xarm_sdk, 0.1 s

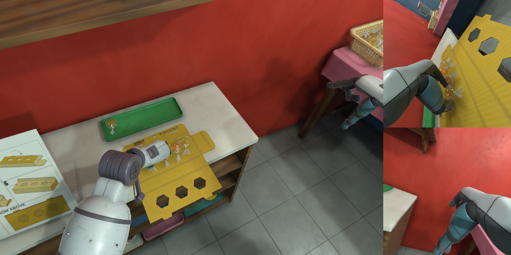R 593 -431 212, 42 5 -90, 88 -27 40, 83, tips 21 -14 152, 22 126 154, 8 54 93. L 833 141 28, 49 4 -87, -10 99 -1, 24, tips 22 -27 153, 22 -88 154, 8 -54 93. Base. Camera 397 222 782, 51 -29 -81, -51 -86 -1
right.set_servo_cartesian([592.9, -431.2, 211.8, 156.3, -9.2, 76.6])
right.set_gripper_position(595)
right.move_thumb(21.4, -13.7, 151.9)
right.move_index(21.8, 125.6, 154.1)
right.move_middle(8.2, 54.2, 93.4)
left.set_servo_cartesian([832.7, 140.8, 27.7, -179.5, 29.8, -173.8])
left.set_gripper_position(171)
left.move_thumb(21.6, -27.2, 152.9)
left.move_index(22.1, -88.5, 154.4)
left.move_middle(8.3, -54.4, 92.9)
base.move(0.0, 0.0, 0.0)

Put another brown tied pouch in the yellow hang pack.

right.set_servo_cartesian([593.2, -431.2, 211.6, 156.3, -9.2, 76.6])
right.set_gripper_position(596)
right.move_thumb(21.2, -13.5, 151.9)
right.move_index(21.6, 129.5, 152.5)
right.move_middle(8.2, 54.2, 93.2)
left.set_servo_cartesian([833.7, 140.0, 34.1, -179.6, 29.5, -173.4])
left.set_gripper_position(163)
left.move_thumb(21.3, -29.0, 152.9)
left.move_index(22.1, -88.0, 154.4)
left.move_middle(8.5, -54.3, 92.2)
base.move(0.1, 0.0, 0.0)
